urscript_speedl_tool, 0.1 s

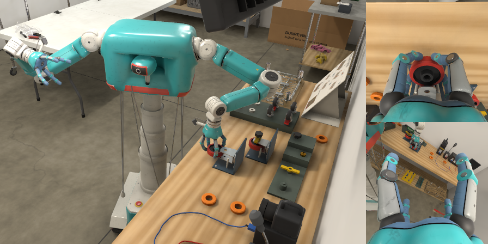R -498 663 1326, 88 33 -35, -44 29 -85, 126, tips 0 -73 123, 72 0 123, 0 72 123, -72 0 123. L 154 957 1221, -2 100 1, -29 -2 96, 63, tips 0 20 123, 20 0 124, 0 -56 123, -56 0 123. Base. Camera 1012, 2 56 83, 100 -3 0

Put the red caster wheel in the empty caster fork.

speedl(in_tool([0.000, 0.000, 0.000, 0.00, 0.00, 0.00]), a=5) # right
rq_move(0) # right
set_thumb([0.000, 0.000, 0.000]) # right
set_index([0.000, 0.000, 0.000]) # right
set_middle([0.000, 0.000, 0.000]) # right
set_ring([0.000, 0.000, 0.000]) # right
speedl(in_tool([-0.004, -0.008, -0.007, -0.02, 0.01, 0.00]), a=5) # left
rq_move(159) # left
set_thumb([0.000, 0.000, 0.000]) # left
set_index([0.000, 0.000, 0.000]) # left
set_middle([0.000, 0.000, 0.000]) # left
set_ring([0.000, 0.000, 0.000]) # left
set_base([0.000, 0.000, 0.00])
